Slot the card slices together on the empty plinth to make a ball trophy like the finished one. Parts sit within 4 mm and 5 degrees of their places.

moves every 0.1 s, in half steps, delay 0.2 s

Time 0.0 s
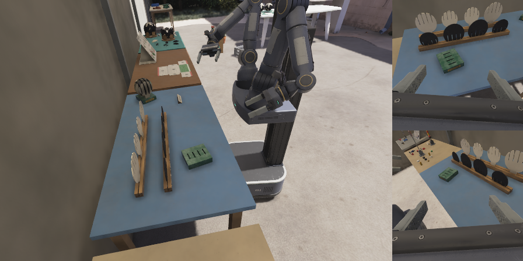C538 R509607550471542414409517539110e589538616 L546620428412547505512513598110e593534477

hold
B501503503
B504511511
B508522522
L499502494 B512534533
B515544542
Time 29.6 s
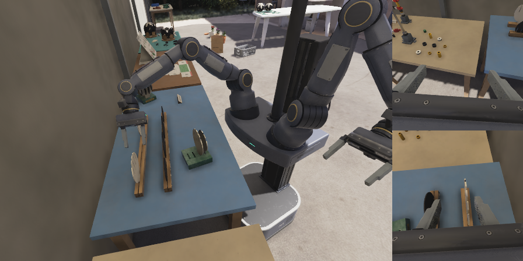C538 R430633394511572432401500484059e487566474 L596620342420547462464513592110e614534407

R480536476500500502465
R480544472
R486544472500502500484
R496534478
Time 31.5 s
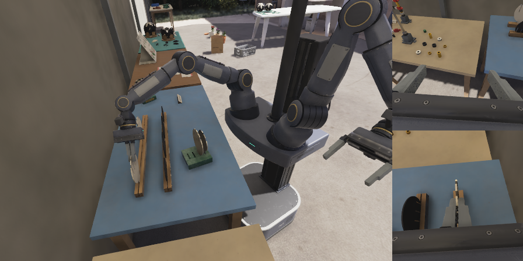C538 R426646386510573432401500485002e482578467 L596620342420547462464513592110e614534407

R504420502
R508396504
R516384508500498500500
R530390518500496500500
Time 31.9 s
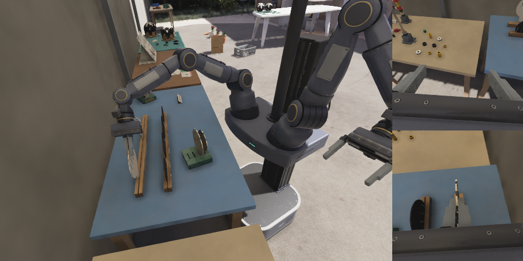C538 R426636386510573432401499485002e484574467 L596620342420547462464513592110e614534407

R546406526500494498500
R562444534500494498500
R576476540500492500500
R592506550500490500500
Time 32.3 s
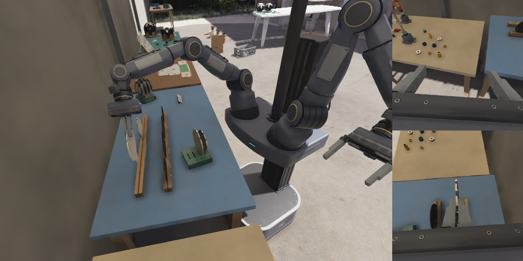C538 R431614389511573432401500483002e490564471 L596620342420547462464513592110e614534407

R600524555500488500500
R606532557500488500500
R610534559502488500500
R610532559502488498500
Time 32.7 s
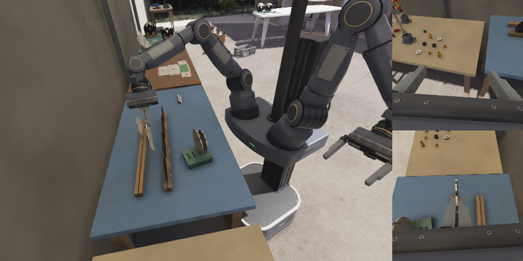C538 R449613398516572433403499477002e501550483 L596620342420547462464513592110e614534407

R606536559502490498500
R598544553500490498500
R584554546500490500500
R560564534
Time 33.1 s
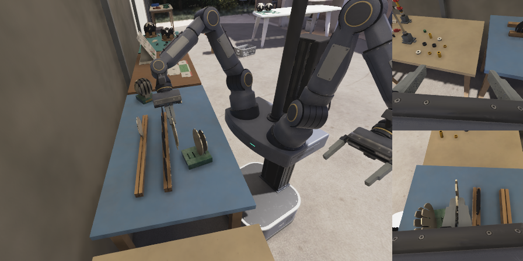C538 R471621410521573435405500469002e511542496 L596620342420547462464513592110e614534407

R536568520502496500500
R516556510
R506538504
R502516502
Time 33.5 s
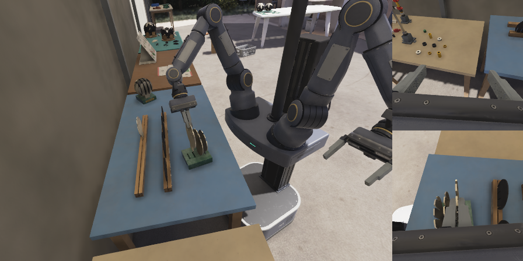C538 R485633417524573436406499465002e512542500 L596620342420547462464513592110e614534407

hold
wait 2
R500500500
R502504500
R502506500
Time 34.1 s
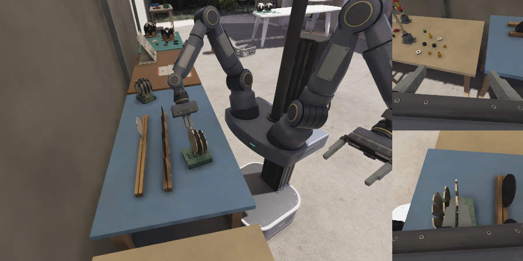C538 R485639418524573436406500465002e510543499 L596620342420547462464513592110e614534407

R502508502
R500510502
R500512502
R502510502
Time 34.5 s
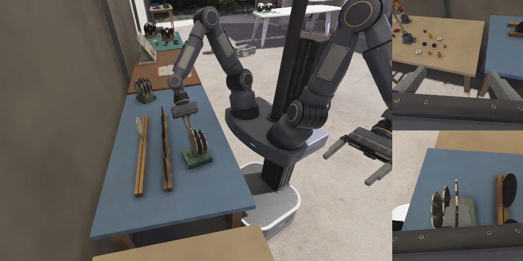C538 R485640417524573436407500465002e509543498 L596620342420547462464513592110e614534407

R502510502
R502512502
R500512502
R500512502
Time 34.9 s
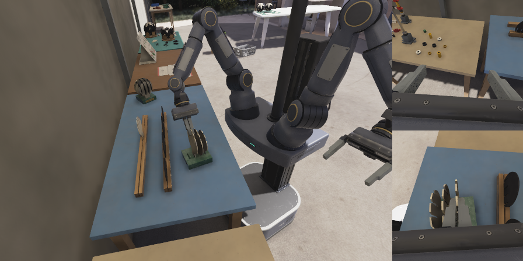C538 R486642417524573436407500464002e507544497 L596620342420547462464513592110e614534407

R500512502
R500512502500500500500
R500510502
R502506500
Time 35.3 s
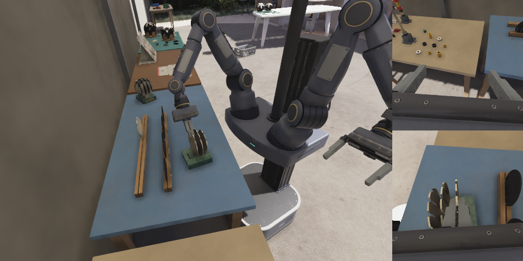C538 R485645417524573436407500465002e505546497 L596620342420547462464513592110e614534407

hold
hold
hold
R500500500
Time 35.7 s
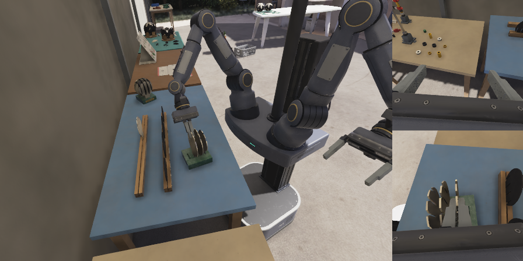C538 R485646417524573436407500465002e505546496 L596620342420547462464513592110e614534407

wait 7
R500498502500500500510
hold
hold
hold
hold
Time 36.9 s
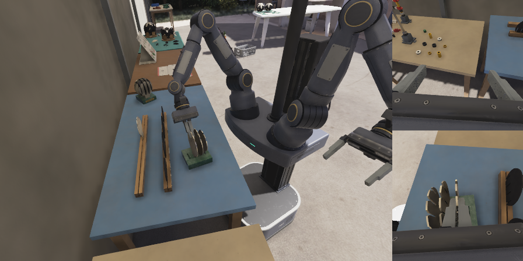C538 R485646417524573436407500464002e505546496 L596620342420547462464513592110e614534407

R502500500
R502498502
R498492510
R494480522
R486462542
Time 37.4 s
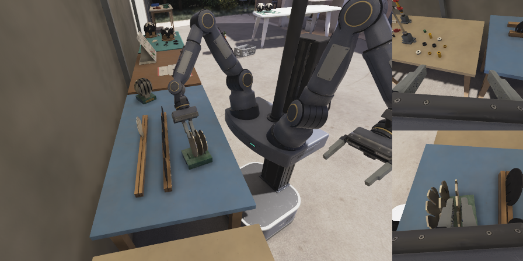C538 R485645418524573436407500464012e505545497 L596620342420547462464513592110e614534407

R476446560500500500506
R460438576500502500500
R446442582500504500521
R424462580500506500500
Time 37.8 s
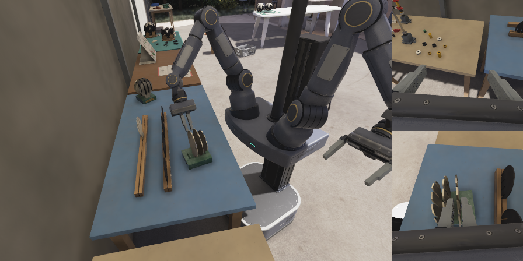C538 R482638425524573436406500465012e510543502 L596620342420547462464513592110e614534407

R408484574500508500521
R392502569502510500500
R392510561502510500508
R390514559500510500500
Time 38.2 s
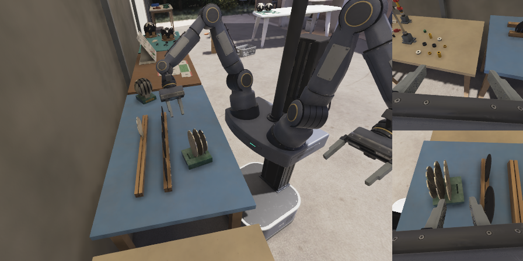C538 R467630442521573435405500469047e512542508 L596620342420547462464513592110e614534407

R390514561500512500504
R390514561500512500500
R394514559500512500500
R404514553500510502500
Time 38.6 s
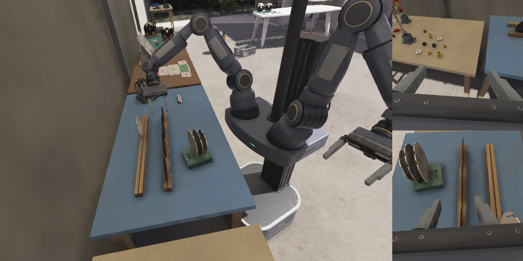C538 R441633456516573434403500477059e497552506 L595620342420547462464513592110e614534407

R422510544502510502500
R444506530
R466502518500504502500
R486500506
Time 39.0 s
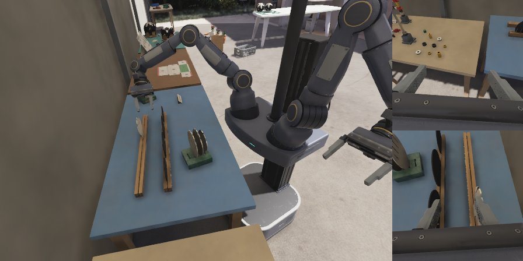C538 R424636466512574433401500483059e488560506 L595620342420547462464513592110e614534407

hold
R502498500
hold
R502498500500500500496
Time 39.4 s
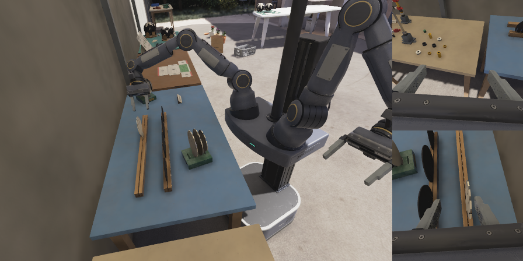C538 R419636468510574433401500485059e485564506 L595620342420547462464513592110e614534407

R498504496
R494512490500502500482
R486526480
R480536474500500500464
R482544470
R490542474500500500487
